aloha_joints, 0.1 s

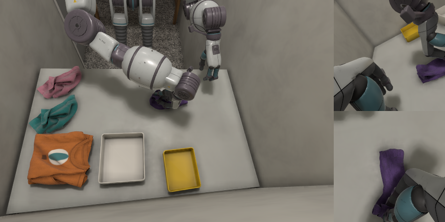R joints 67 3 -72 66 54 -106 7, 590 83 41, -50 -65 -57, 35 45 -82, 0, tips 19 43 155, 27 64 155, 5 64 154. L joints 6 19 6 131 10 -90 18, 510 320 114, 0 0 -100, -98 -21 0, 42, tips 21 -27 153, 30 -89 155, 6 -89 155. Torso joints 549. Base. Camera 1018 -44 822, -40 18 -90, 15 98 13
[0.110, 0.324, 0.099, 2.288, 0.183, -1.575, 0.306, 0.35, 0.021, -0.027, 0.153, 0.030, -0.089, 0.155, 0.006, -0.089, 0.155, 1.165, 0.045, -1.264, 1.148, 0.947, -1.856, 0.114, 0.00, 0.019, 0.043, 0.155, 0.027, 0.064, 0.155, 0.005, 0.064, 0.154, 0.549, 0.000, 0.000, 0.000]

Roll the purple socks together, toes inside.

[0.108, 0.323, 0.098, 2.286, 0.183, -1.574, 0.306, 0.35, 0.021, -0.027, 0.153, 0.030, -0.089, 0.155, 0.006, -0.089, 0.155, 1.181, 0.035, -1.293, 1.121, 0.971, -1.854, 0.119, 0.00, 0.025, 0.080, 0.141, 0.029, 0.042, 0.146, 0.006, 0.056, 0.150, 0.549, 0.000, 0.000, 0.000]
